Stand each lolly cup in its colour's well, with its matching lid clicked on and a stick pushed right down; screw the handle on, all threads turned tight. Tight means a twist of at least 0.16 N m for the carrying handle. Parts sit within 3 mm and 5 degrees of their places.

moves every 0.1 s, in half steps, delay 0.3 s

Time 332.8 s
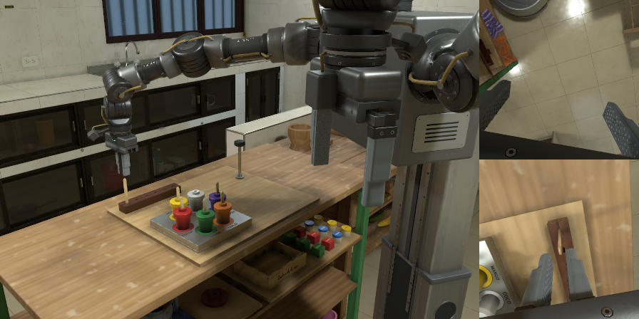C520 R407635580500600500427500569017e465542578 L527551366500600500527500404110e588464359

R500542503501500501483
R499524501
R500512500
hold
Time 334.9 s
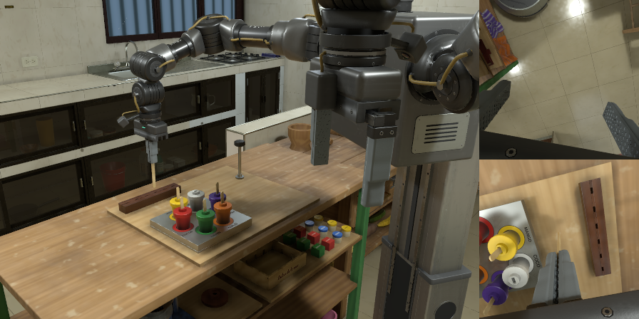C520 R431623576499600501428499569002e478529606 L527551367500600500527500404110e588464360

R599504484
R575514488e514500511
R541514493e504498504
R514506497
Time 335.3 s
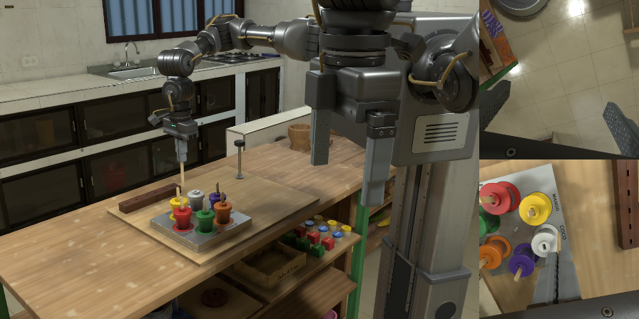C520 R457621572499600501428499569002e486529617 L527551366500600500527500404110e588464360

hold
hold
hold
R503502500
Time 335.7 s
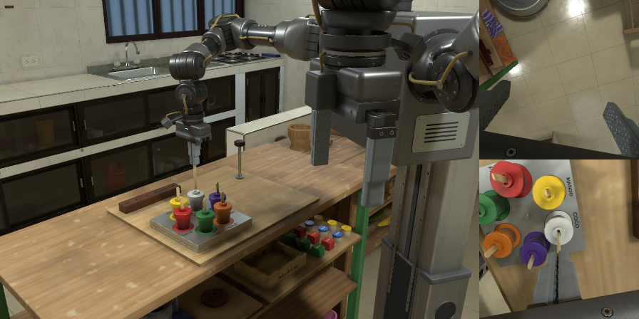C520 R464623570500600501428500570002e488529619 L527551366500600500527500404110e588464359

R503504500
R501508501
R500512500
R500518500
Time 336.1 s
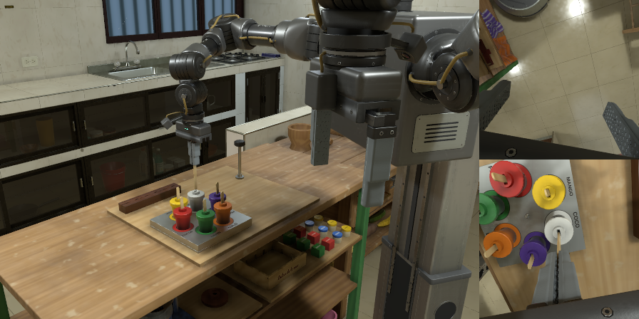C520 R464623570501600501428500570002e488529619 L527551366500600500527500404110e588464359

R500528500
R501552501
R500574500
R500578500
